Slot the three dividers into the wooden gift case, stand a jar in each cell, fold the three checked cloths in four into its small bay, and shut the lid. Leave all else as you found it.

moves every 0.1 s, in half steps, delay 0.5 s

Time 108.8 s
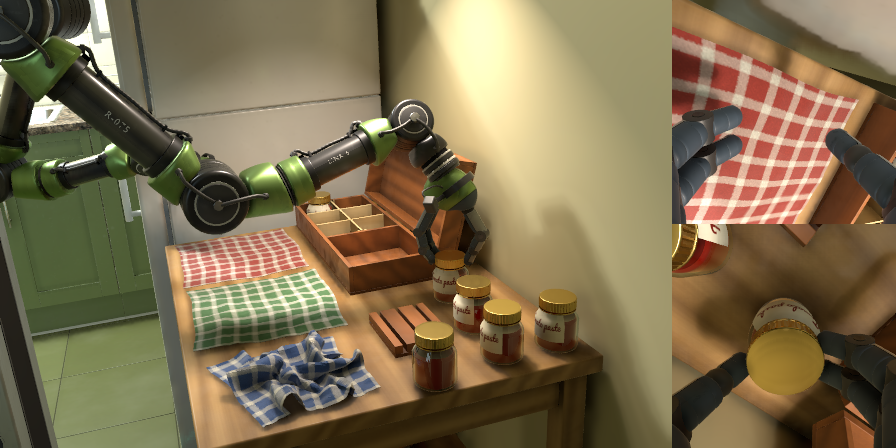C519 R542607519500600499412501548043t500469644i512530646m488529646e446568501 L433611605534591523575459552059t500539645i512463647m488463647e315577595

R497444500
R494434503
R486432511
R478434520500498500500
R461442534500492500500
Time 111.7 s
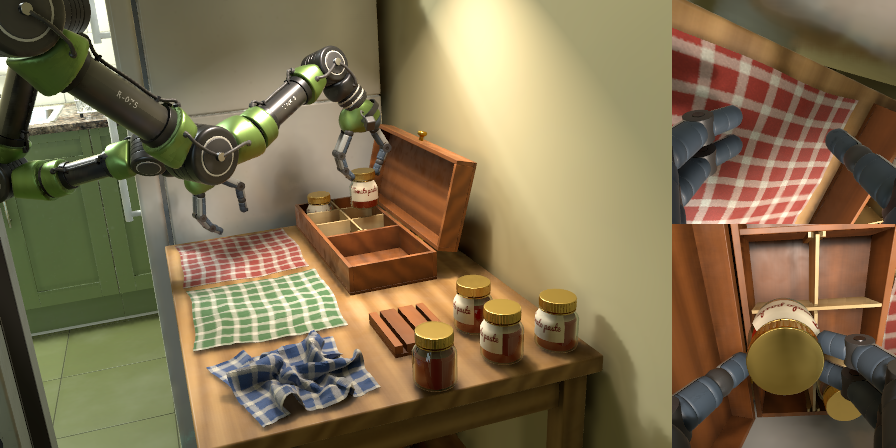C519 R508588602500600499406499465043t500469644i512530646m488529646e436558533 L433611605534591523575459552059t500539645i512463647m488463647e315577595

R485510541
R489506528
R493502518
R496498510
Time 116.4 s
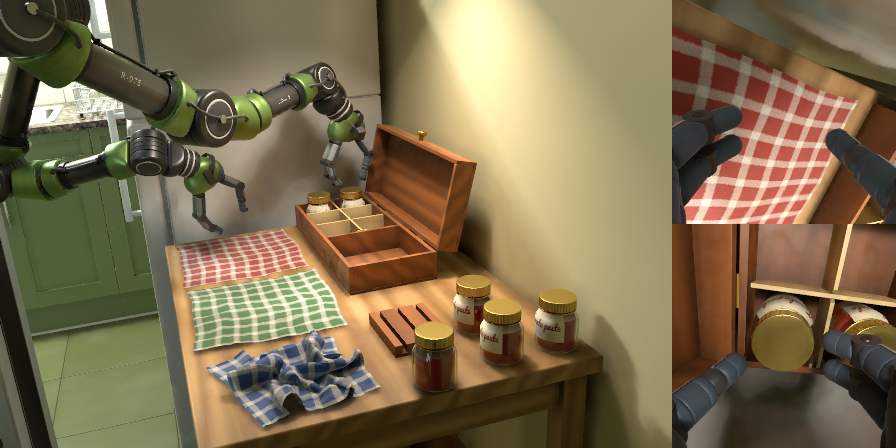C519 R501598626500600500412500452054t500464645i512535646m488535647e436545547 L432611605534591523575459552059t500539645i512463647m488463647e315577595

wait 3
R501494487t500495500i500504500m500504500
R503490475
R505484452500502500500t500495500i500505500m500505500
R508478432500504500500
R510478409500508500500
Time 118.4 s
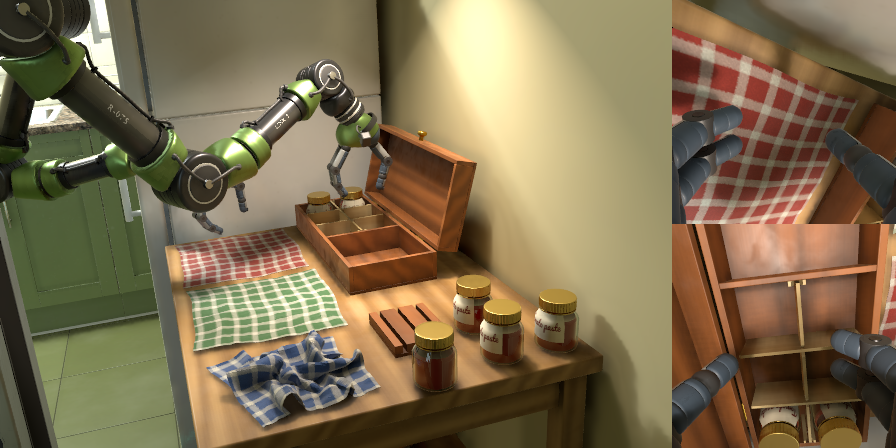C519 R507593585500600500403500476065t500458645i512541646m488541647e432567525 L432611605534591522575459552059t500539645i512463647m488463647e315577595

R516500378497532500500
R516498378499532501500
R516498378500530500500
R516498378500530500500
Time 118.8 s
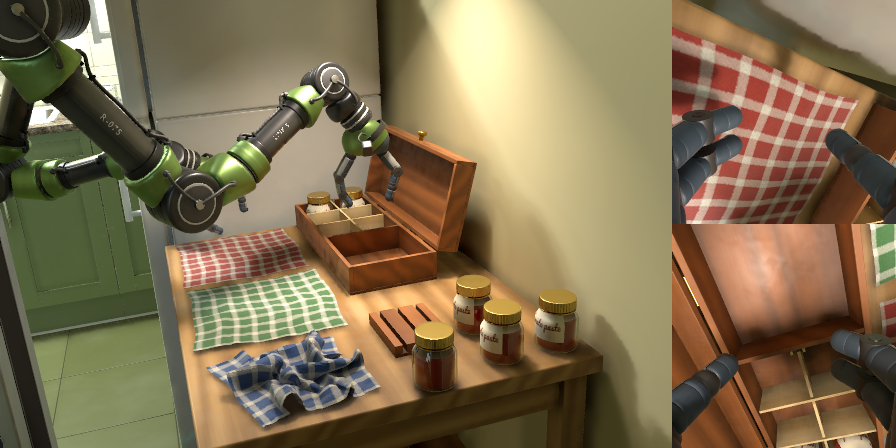C519 R510593565500600501400500493065t500458645i512541646m488541647e431573515 L433611605534591522575459552059t500539645i512463647m488463647e315577595

R516498378500530500500
R516498378500530500500
R516498378500532500500
R516498378499532499500
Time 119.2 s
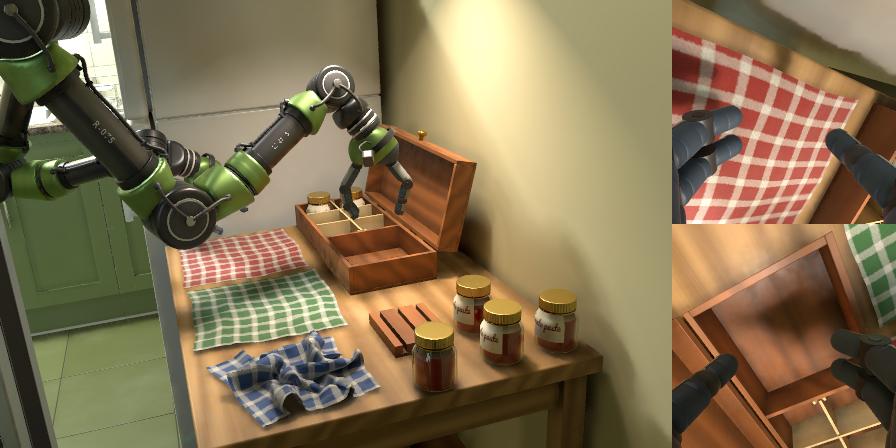C519 R513593545500600500401500511065t500458645i512541646m488541647e430577507 L433611605534591523575459552059t500539645i512463647m488463647e315577595

R516500378497532500500
R516498378497530500500
R516498378499530501500
R516498378500530500500
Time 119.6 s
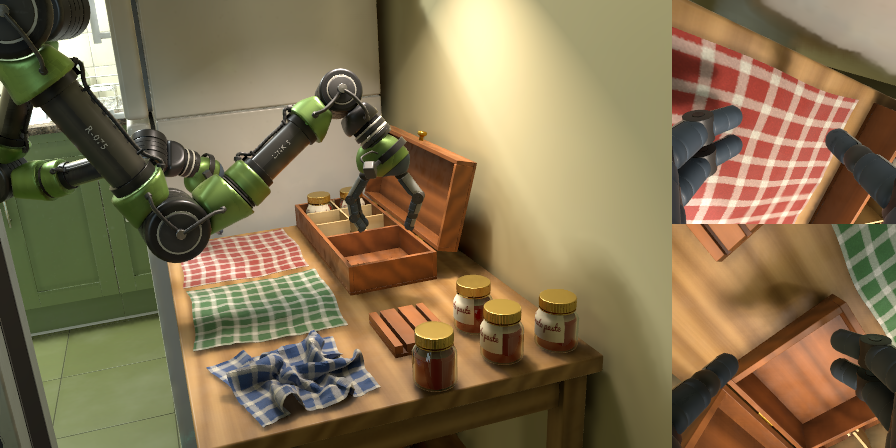C519 R515593525500600501404500528065t500458645i512541646m488541647e429579500 L433611605534591523575459552059t500539645i512463647m488463647e315577595

R516498378500530500500
R516498378499530499500
R516498378499532499500
R516498381499532499500
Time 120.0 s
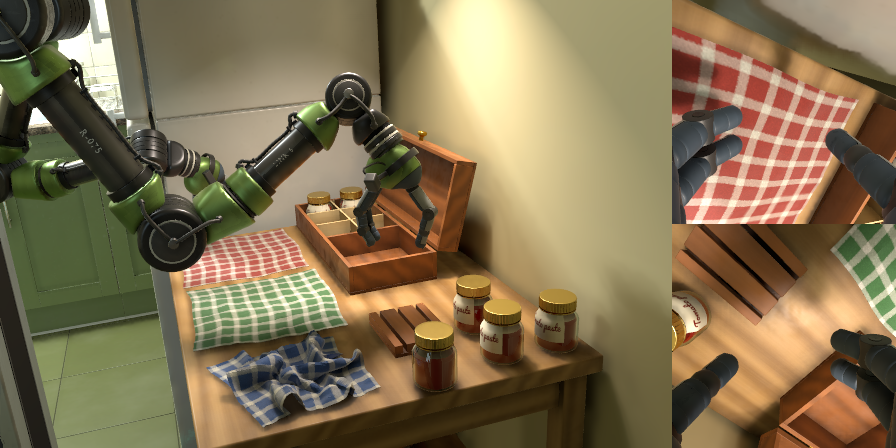C519 R518593505500600500411500545065t500458645i512541646m488541647e430580494 L433611605534591523575459552059t500539645i512463647m488463647e315577595

R514500382500530500500
R514508391500524500500
R513514401500520500500
R510524418499514499500
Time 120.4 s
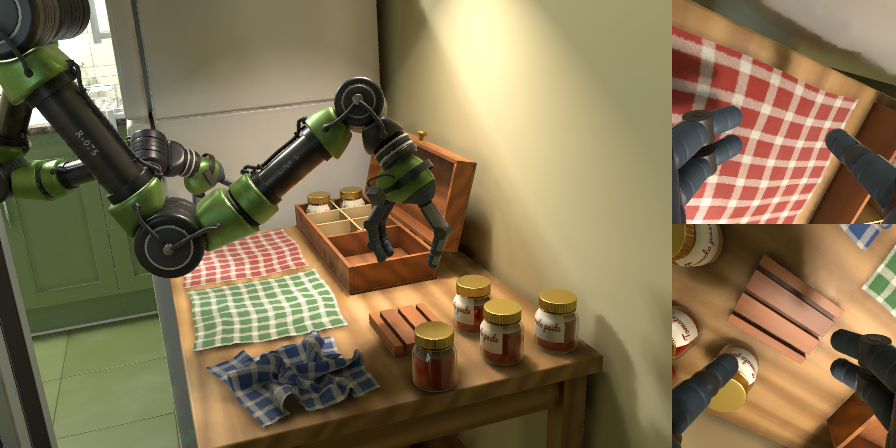C519 R521593485500600500419500559065t500458645i512541646m488541647e432579487 L433611605534591523575459552059t500539645i512463647m488463647e315577595

R506530433
R504536453
R501536470
R498536484
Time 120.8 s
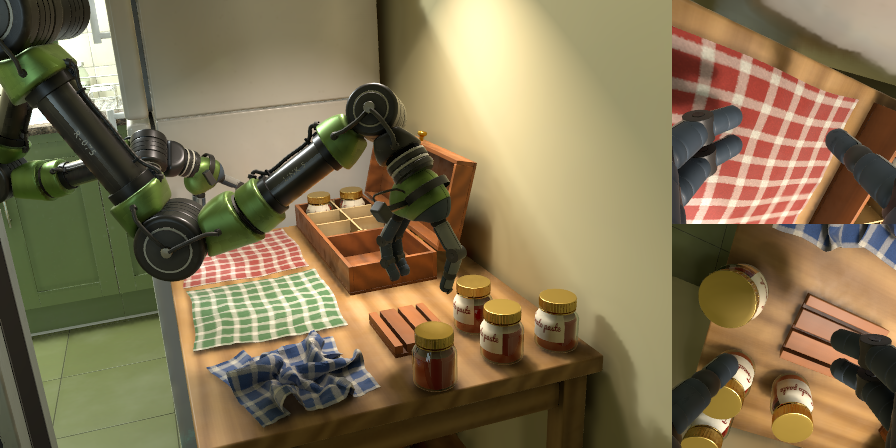C519 R524594466500600501430500572065t500458645i512541646m488541647e435578481 L433611605534591523575459552059t500539645i512463647m488463647e315577595

R499534493
R497532497
R499528499
R497522500
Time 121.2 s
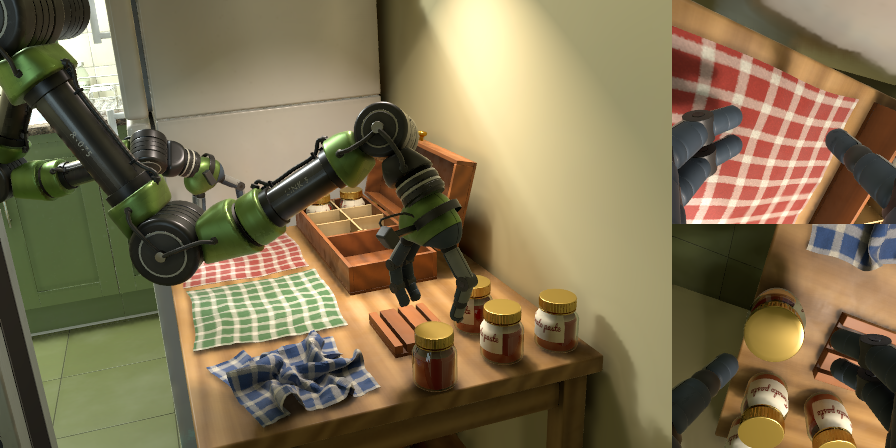C519 R525599456500600500434500575065t500458645i512541646m488541647e435578477 L433611605534591523575459552059t500539645i512463647m488463647e315577595

R499514501
R499508501
hold
hold
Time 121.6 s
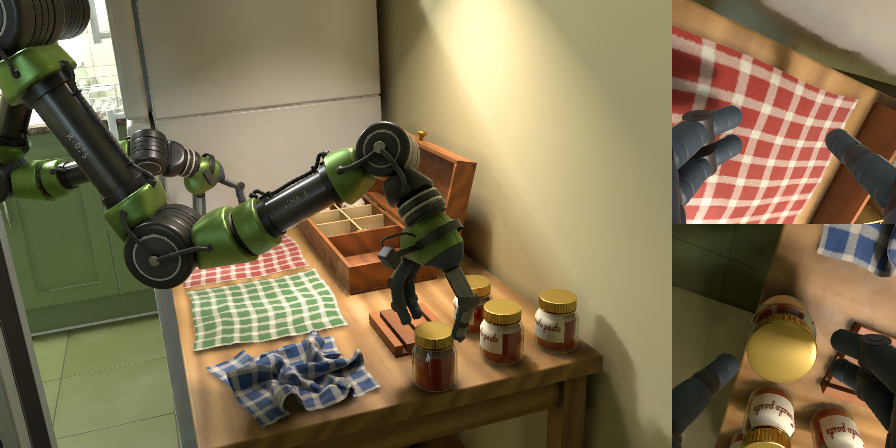C519 R525605454500600500434500575065t500458645i512541646m488541647e433579477 L433611605534591523575459552059t500539645i512463647m488463647e315577595

hold
hold
hold
hold
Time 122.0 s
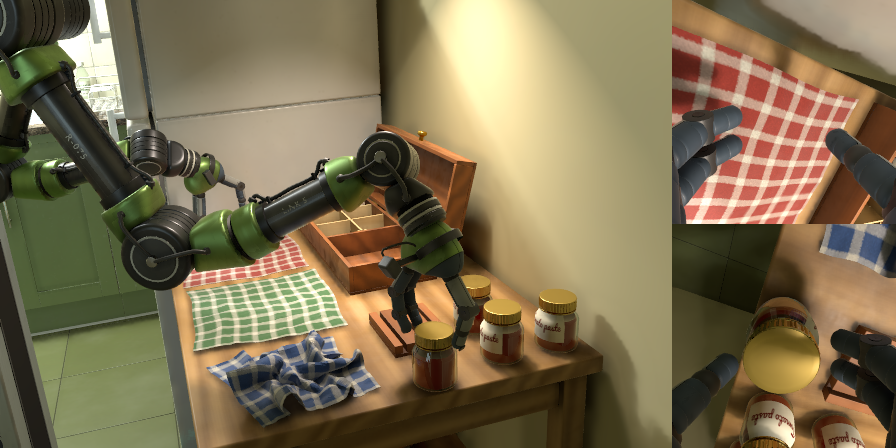C519 R525607454500600500434500575065t500458645i512541646m488541647e432579477 L433611605534591523575459552059t500539645i512463647m488463647e315577595

R497498503
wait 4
Rt500505500i500495500m500495500
hold
Rt500505500i500495500m500495500
Rt500505500i500495500m500495500
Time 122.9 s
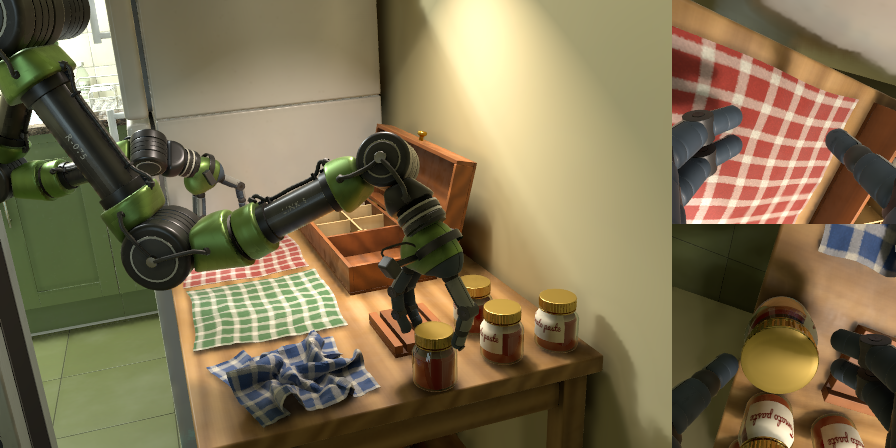C519 R525608455500600500434500575065t500458645i512541646m488541647e432579477 L433611605534591523575459552059t500539645i512463647m488463647e315577595

Rt500505500i500495500m500495500
Rt500500501i500495500m500495500
Rt500498500i500495500m500495500
R497498500t500498500i500495500m500495500
Ri500495500m500495500
Ri500501500m500495500
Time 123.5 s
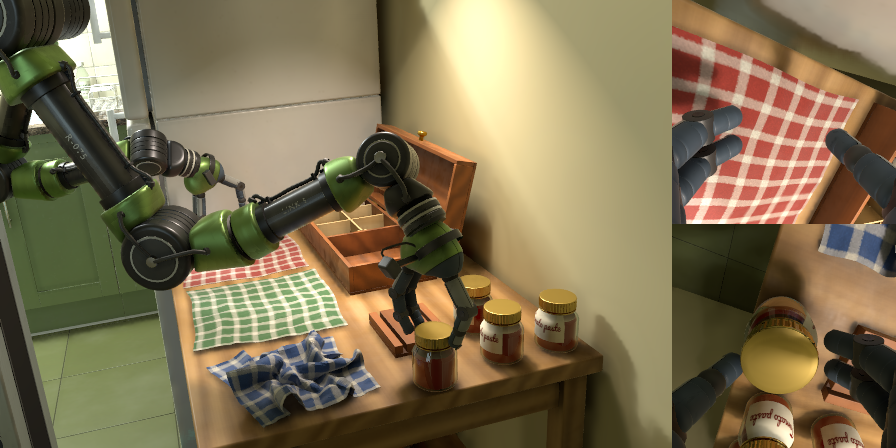C519 R525608455500600500434500575055t500463645i512535646m488536647e432579477 L433611605534591523575459552059t500539645i512463647m488463647e315577595

Ri500501500m500495500
Rt500501500i500499500m500499500
Rt500513498i500490498m500491498
Rt500525493i500481495m500482494
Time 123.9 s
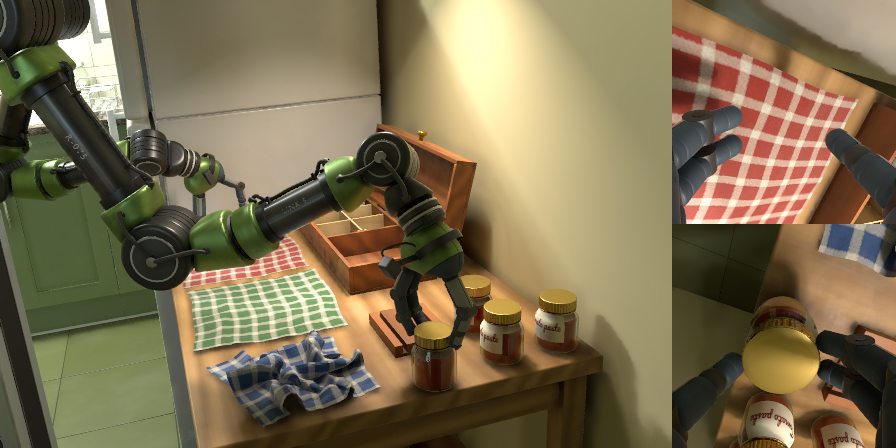C519 R525608455500600500434500575050t500463645i512530646m488530647e432579477 L433611605534591523575459552059t500539645i512463647m488463647e315577595

Rt500532489i500476492m500476491
Rt500530490i500476492
Rt500530490i500474492m500474491
hold
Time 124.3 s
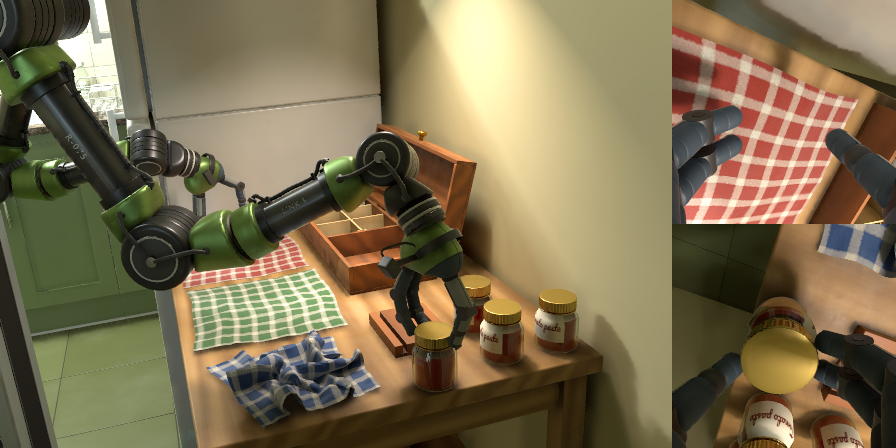C519 R525607455500600500434500575048t500463645i512529647m488527647e432579477 L433611605534591523575459552059t500539645i512463647m488463647e315577595

hold
R499492501
R499484501
R499472501
R497458500
R497448503
R496436504
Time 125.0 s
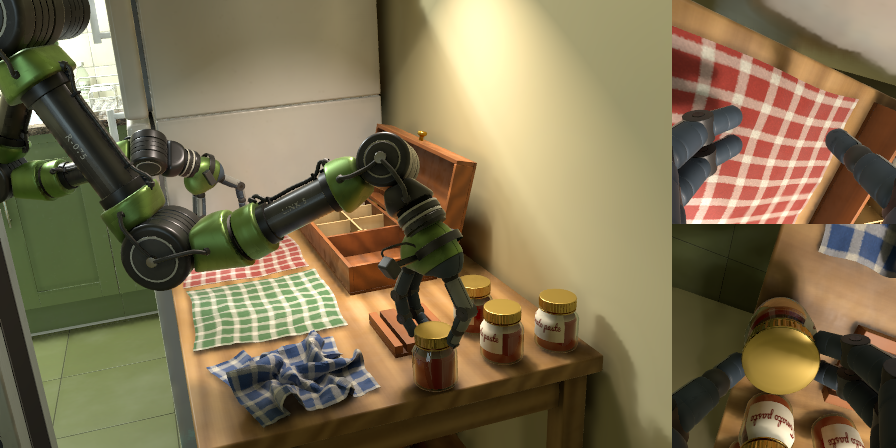C519 R525608454500600500434500575043t500467644i512528646m488526646e432579477 L433611605534591523575459552059t500539645i512463647m488463647e315577595

R495432514
R493432524
R488442544500496500500
R481452562499492501500
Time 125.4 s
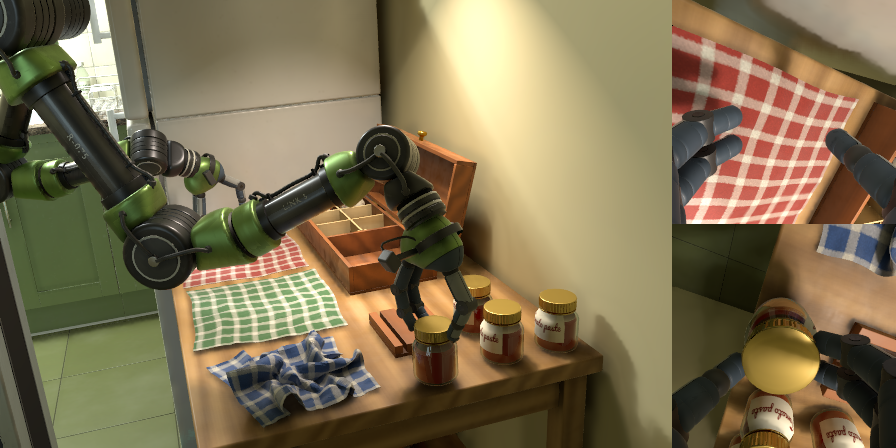C519 R525605455500600500434500575043t500467644i512528647m488526646e433579477 L433611605534591523575459552059t500539645i512463647m488463647e315577595

R476466582499486501500
R473476596500480500500
R472486606501476501500
R469492612501474501500
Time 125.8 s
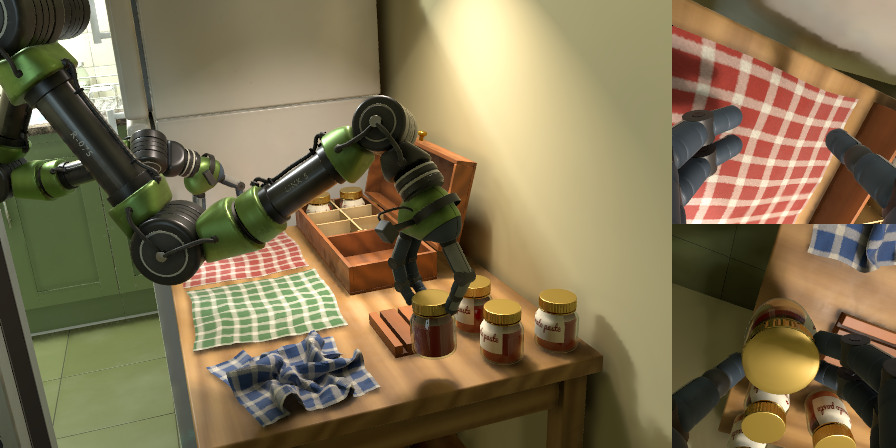C519 R525595456501600500434500575043t500467644i512528647m488526646e436577477 L433611605534591523575459552059t500539645i512463647m488463647e315577595

R467496614501472501500
R467498614500472500500
R467498614500470500500
R469498615500470500500
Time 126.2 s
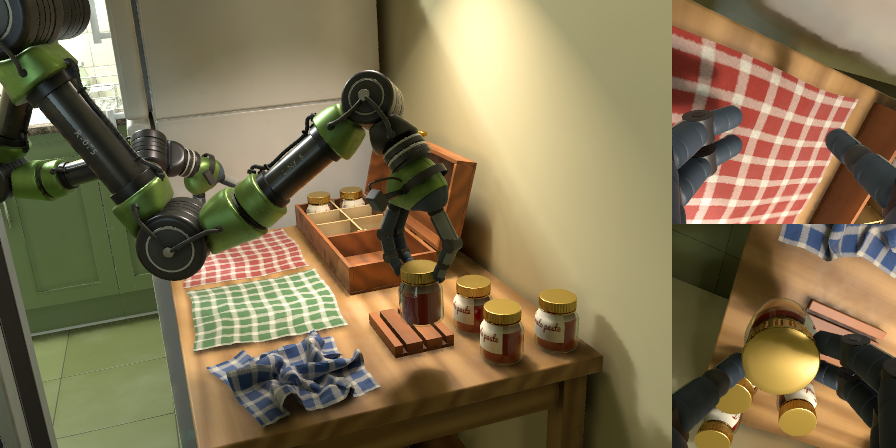C519 R522588468500600499429501570043t500467644i512528647m488526646e435578481 L433611605534591523575459552059t500539645i512463647m488463647e315577595

R469496615501470499500
R467498614501472499500
R467498614501472501500
R467498614501472501500
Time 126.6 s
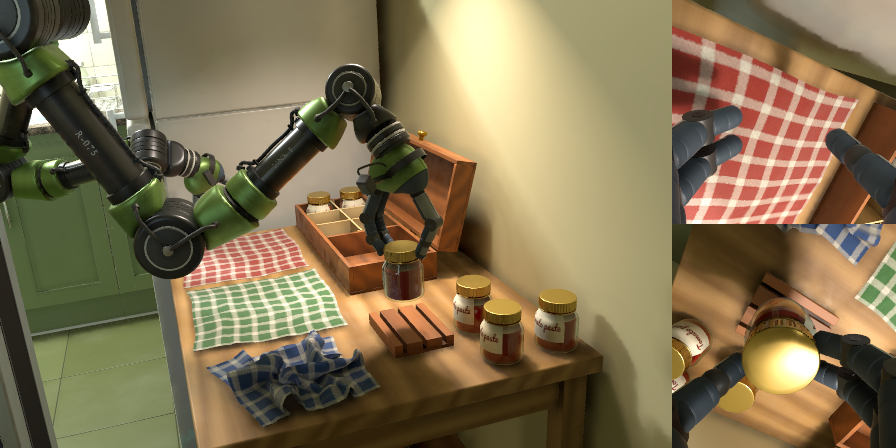C519 R517588486500600500419500559043t500467644i512528647m488526646e431580487 L433611605534591523575459552059t500539645i512463647m488463647e315577595

R469496615501472501500
R469496615500472500500
R469496615500472500500
R467498614500470500500
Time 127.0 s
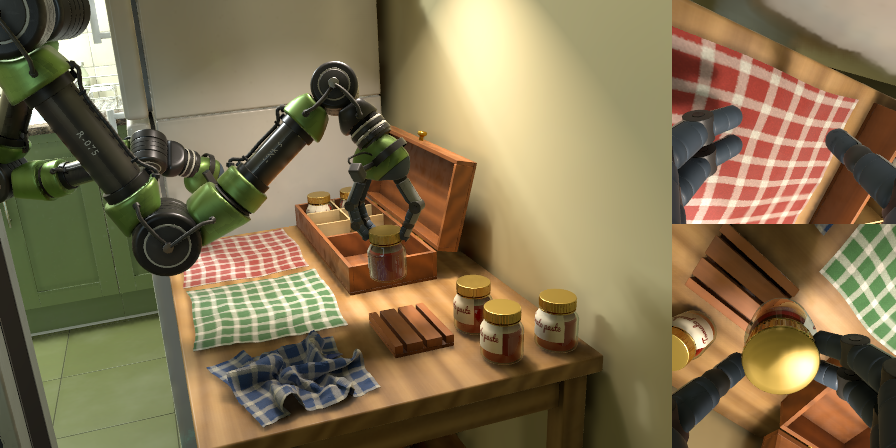C519 R512588505501600499410501544043t500467644i512528647m488526646e428581493 L433611605534591523575459552059t500539645i512463647m488463647e315577595

R467498614501470499500
R467496614503470500500
R469496612503472500500
R469496612501472501500
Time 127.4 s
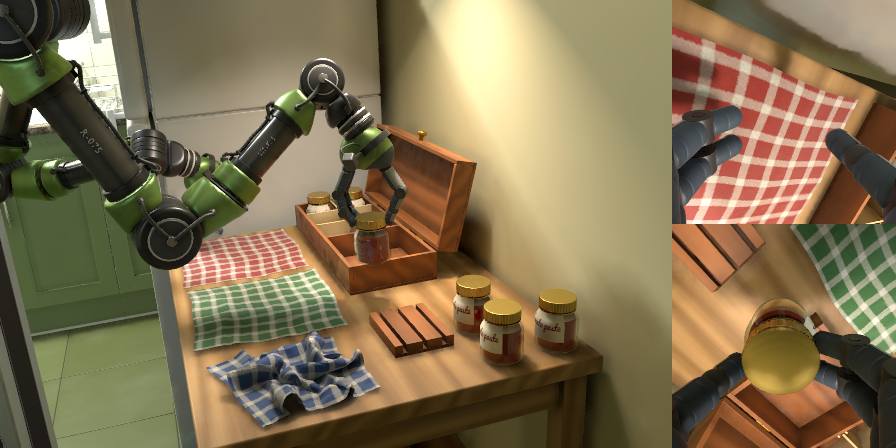C519 R507588524500600499404500530043t500467644i512528647m488526646e426580499 L433611605534591523575459552059t500539645i512463647m488463647e315577595

R467498614500472500500
R467496614500472500500
R467498614500472500500
R469496612501472499500
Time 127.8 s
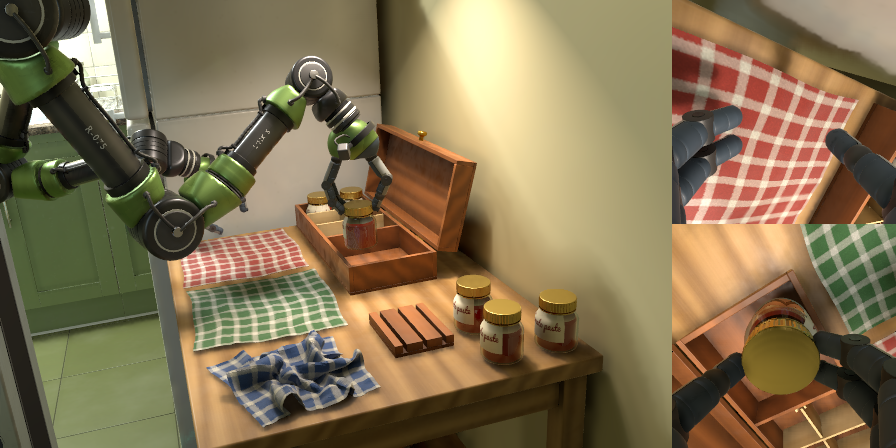C519 R503588543500600499401501513043t500467644i512528647m488526646e425579505 L433611605534591523575459552059t500539645i512463647m488463647e315577595

R469498612503472500500
R470498608503472500500
R470500599501476501500
R474502589500480500500i500474491m500475491
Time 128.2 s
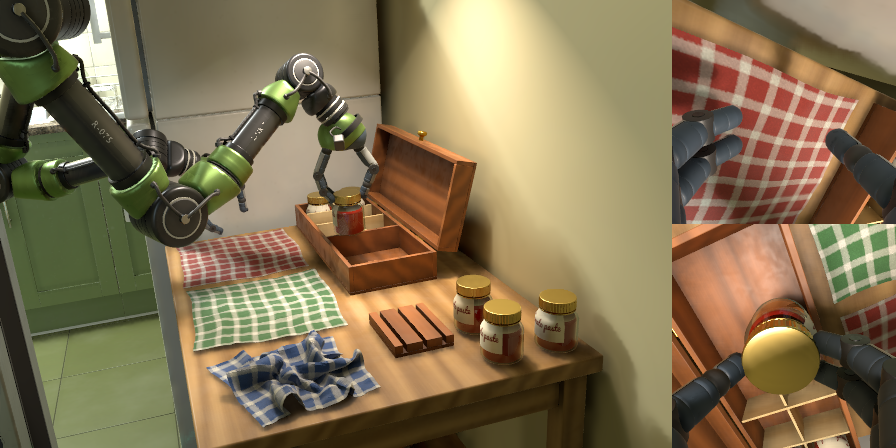C519 R498588562500600499400500497043t500467644i512528647m488526646e425577513 L433611605534591523575459552059t500539645i512463647m488463647e315577595

R477506575
R481508562501492499500
R485510550
R488510538
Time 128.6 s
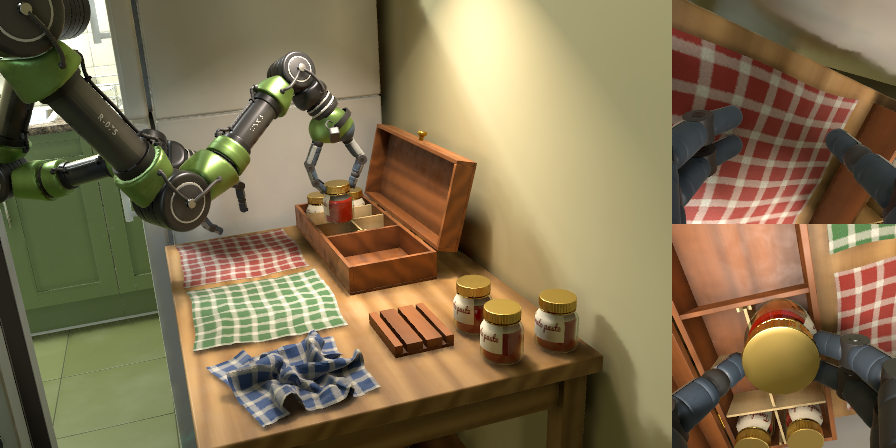C519 R493588581500600499402500481043t500467644i512528647m488526646e425573521 L433611605534591523575459552059t500539645i512463647m488463647e315577595

R490508527
R493502518
hold
hold
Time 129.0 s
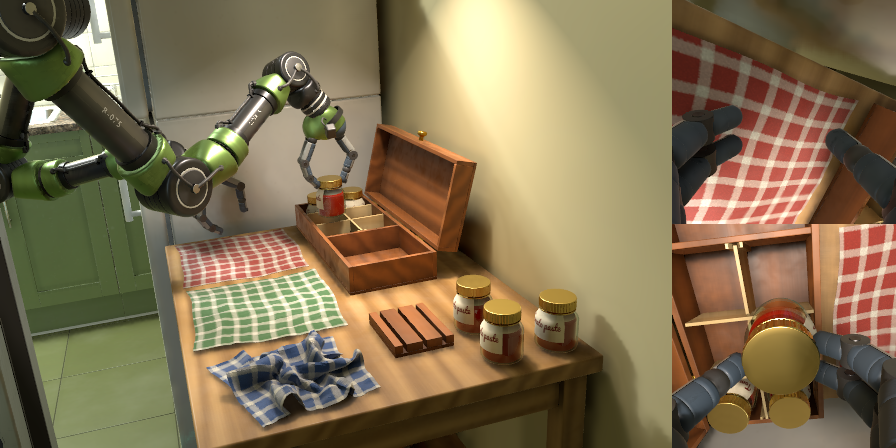C519 R489590595500600499404500472043t500467644i512528647m488526646e425570528 L433611605534591523575459552059t500539645i512463647m488463647e315577595

R499498499
hold
hold
hold
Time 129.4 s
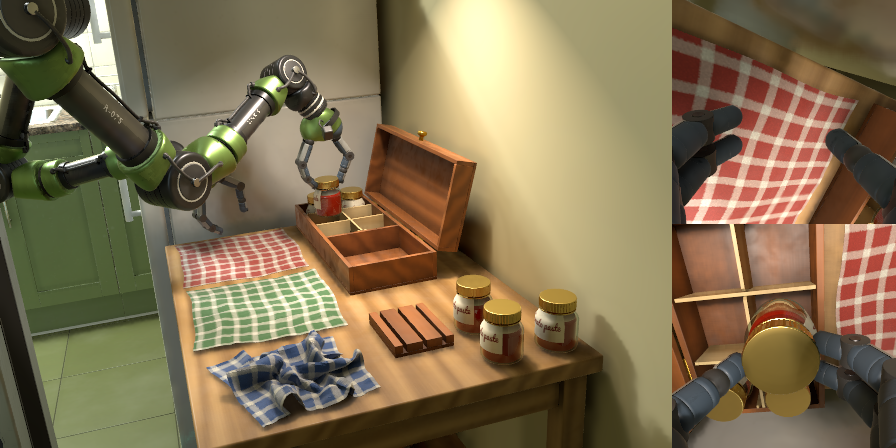C519 R488592600500600499404500472043t500467644i512528647m488526646e424568530 L433611605534591523575459552059t500539645i512463647m488463647e315577595

hold
R499496496
R500496494
hold
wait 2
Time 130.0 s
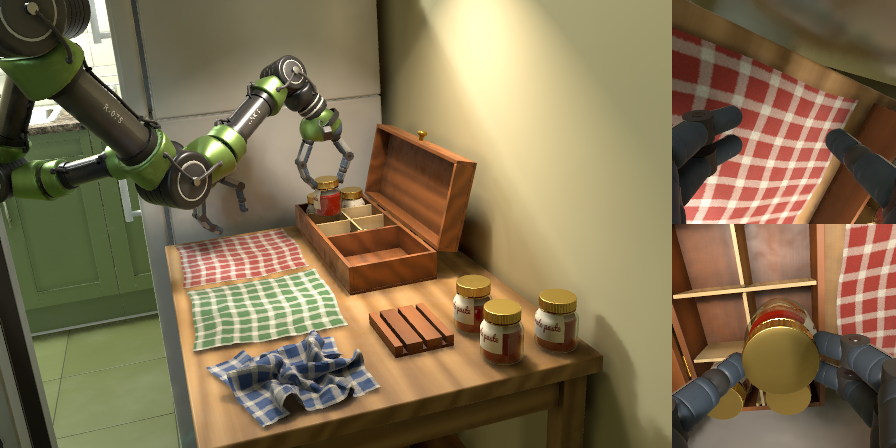C519 R488592601500600500404500472043t500467644i512528647m488526646e424568531 L433611605534591523575459552059t500539645i512463647m488463647e315577595

hold
R497504497
R497512497
R497524497
R499534499
R500540497
R500544497
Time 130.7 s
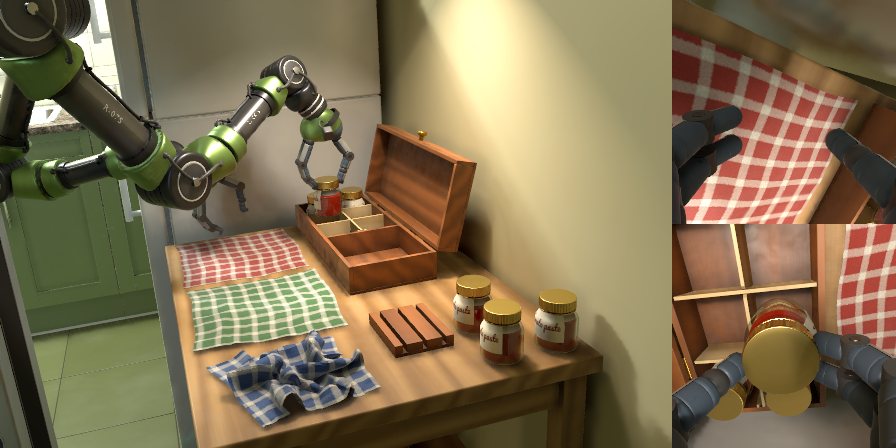C519 R488592601500600500404500472043t500467644i512528647m488526646e424568530 L433611605534591523575459552059t500539645i512463647m488463647e315577595

R500540497
R497538497
R497528497
R497520497t500529491i500473490
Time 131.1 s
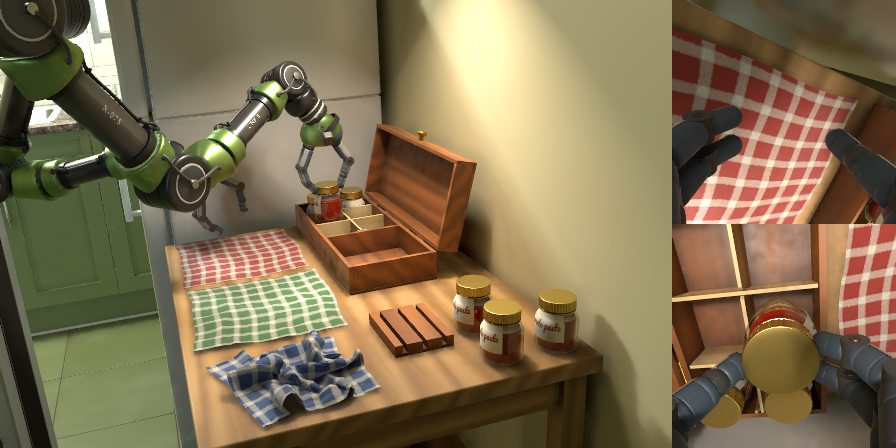C519 R488595601500600500404500472043t500467644i512528647m488526646e424569529 L433611605534591523575459552059t500539645i512463647m488463647e315577595

R499512499
R500508497
hold
hold
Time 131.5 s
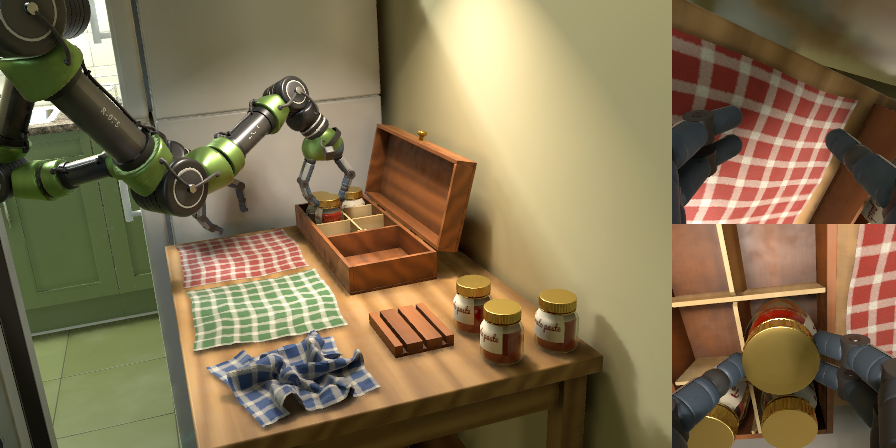C519 R488603601500600499404500472043t500467644i512528647m488526646e423570528 L433611605534591523575459552059t500539645i512463647m488463647e315577595

hold
R497502497t500522494i500480493m500481494
Rt500508499i500493499m500493499
Rt500499500i500501500m500501500
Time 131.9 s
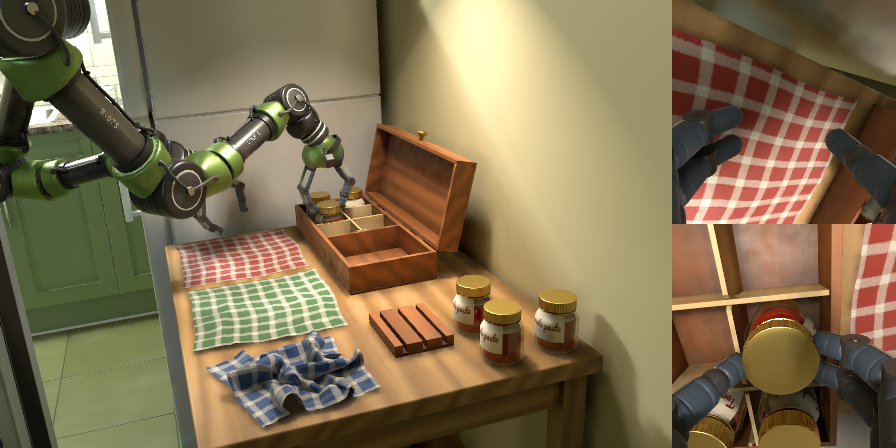C519 R488606601500600500404500472043t500467644i512527646m488526646e422571527 L433611605534591523575459552059t500539645i512463647m488463647e315577595

Rt500498500i500502500m500502500
Rt500498500i500504500m500504500
Rt500498500i500504500m500504500
hold
hold
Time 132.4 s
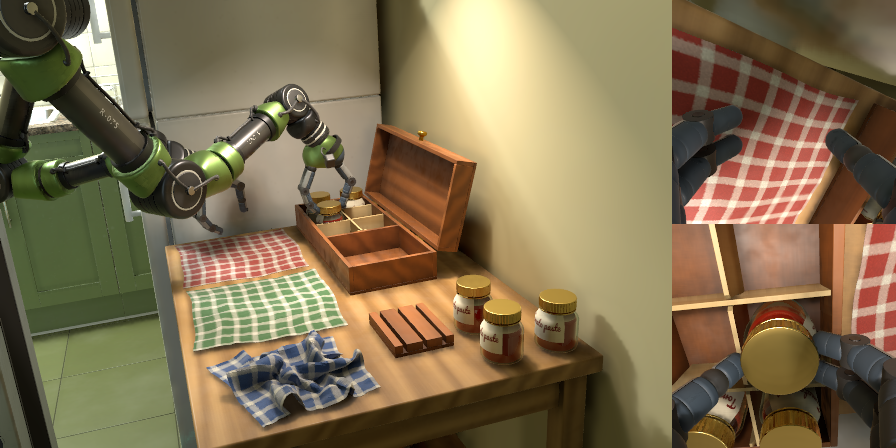C519 R488606601500600500404500472045t500465645i512527646m488526647e422571527 L432611605534591523575459552059t500539645i512463647m488463647e315577595

hold
R499490499
R499480499
R499466499
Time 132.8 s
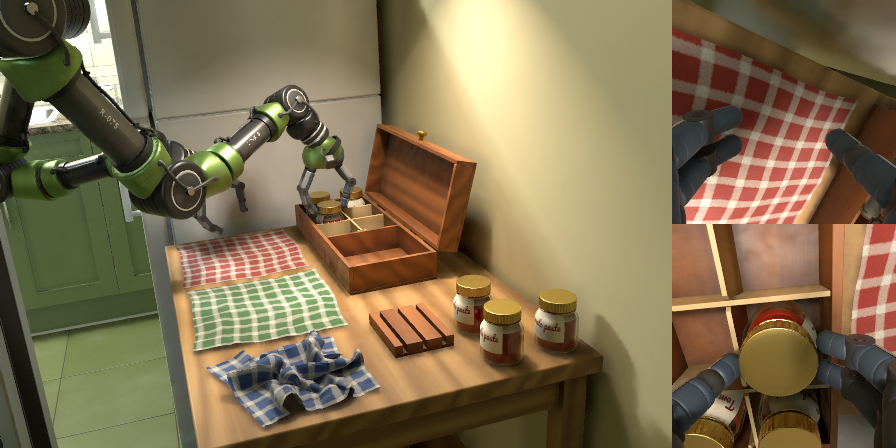C519 R488607601500600500404500472051t500462645i512531646m488530647e422571527 L433611605534591523575459552059t500539645i512463647m488463647e315577595

R500458497
R500458497
R500462497t500501500i500503500m500505500
Rt500502500
R499486499t500502501i500503500
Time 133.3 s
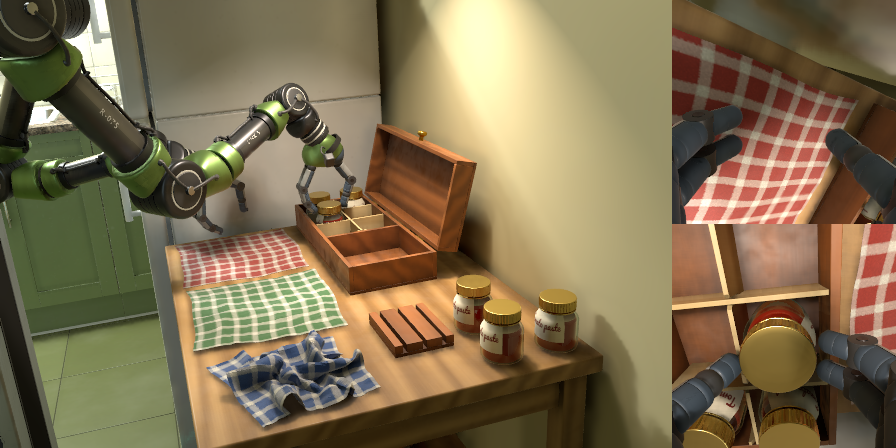C519 R488605601500600500404500472053t500461645i512532646m488531647e422571527 L433611605534591523575459552059t500539645i512463647m488463647e315577595

hold
hold
hold
R503496489t500496500i500504500m500504500
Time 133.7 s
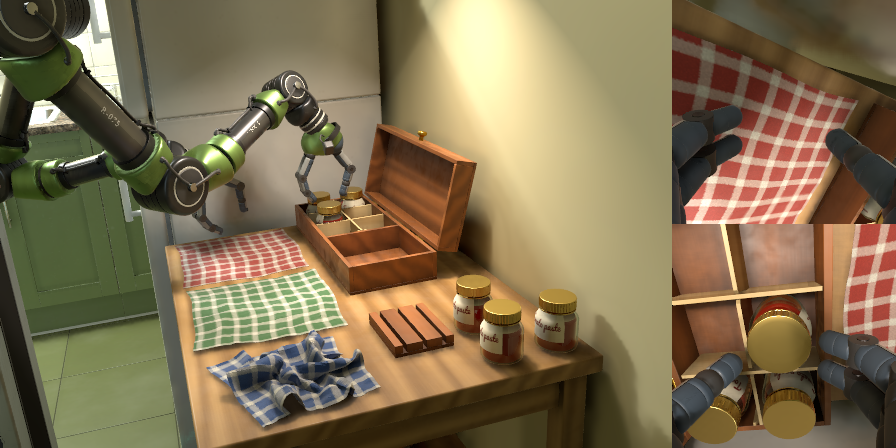C519 R488599601500600500404500472054t500462645i512533646m488532647e423570529 L432611605534591523575459552059t500539645i512463647m488463647e315577595

R507492479
R518486462500502500500t500495500i500505500m500505500
R526480445
R539478426500508500500
R546478410500512500500
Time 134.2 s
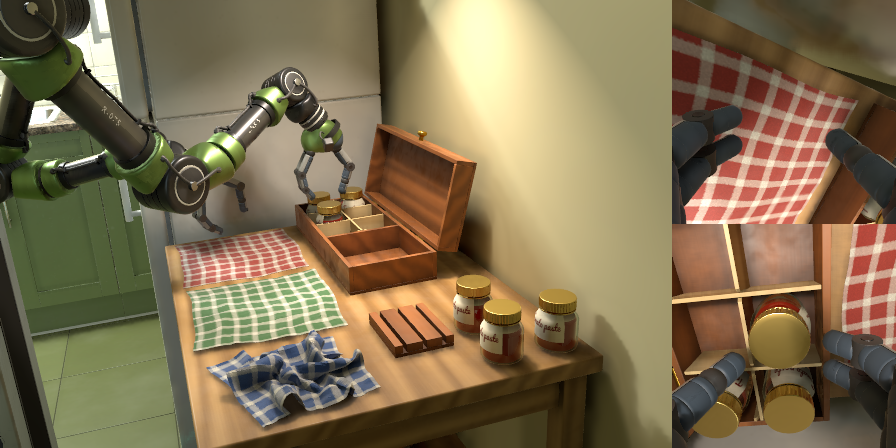C519 R488598601500600500404500472055t500463646i512535646m488535647e423569529 L433611605534591523575459552059t500539645i512463647m488463647e315577595

R550484400500518500500
R553490398500524500500
R554494396500528500500
R554498396500530500500
